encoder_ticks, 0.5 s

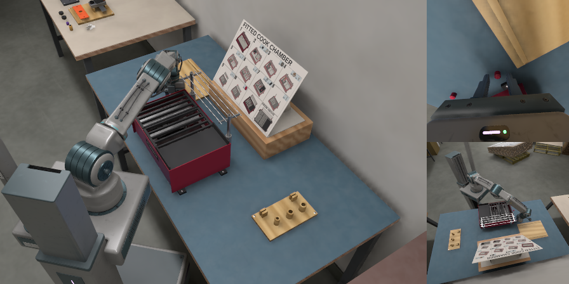R joints 17 76 31 53 -36 73 0, 688 -61 25, -24 -5 -97, 21 -98 0, 37. Torso joints 542. Base. Camera -607 -519 1252, 66 14 -74, 20 -98 0
2242,2910,2403,2648,1638,2883,2047,37,542,0,0,2048

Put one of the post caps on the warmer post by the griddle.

2237,2918,2397,2644,1635,2876,2050,0,542,0,0,2048
